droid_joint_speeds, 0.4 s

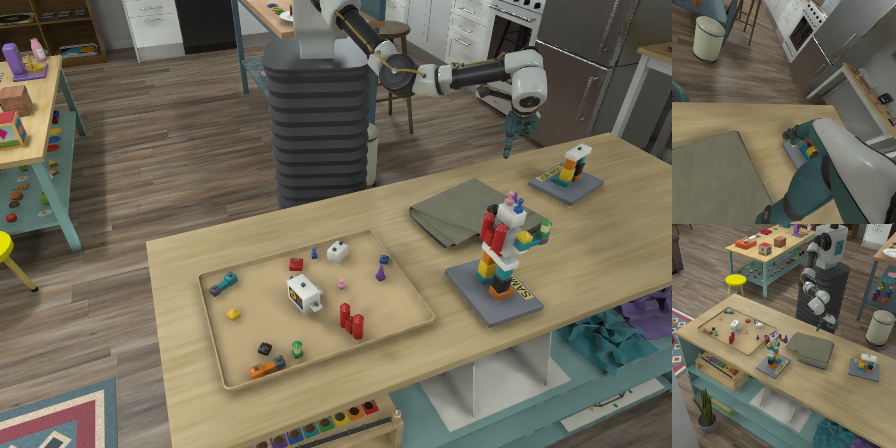R joints 41 45 60 72 -102 -77, 475 -500 225, 0 0 -100, 43 90 0, 96, tips 15 -11 123, 24 104 125, 6 104 125, -10 40 66, -21 39 60. Torso joints 453. Base. Camera -36 -1598 833, 3 79 -62, 100 -4 -1

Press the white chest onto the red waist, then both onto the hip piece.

[-0.04, 0.04, 0.02, 0.06, 0.01, -0.01, 0.00, 0.000, 0.000, 0.000, 0.000, 0.000, 0.000, 0.000, 0.000, 0.000, 0.000, 0.000, 0.000, 0.000, 0.000, 0.000, 0.000, -0.035, -0.042, -0.092]
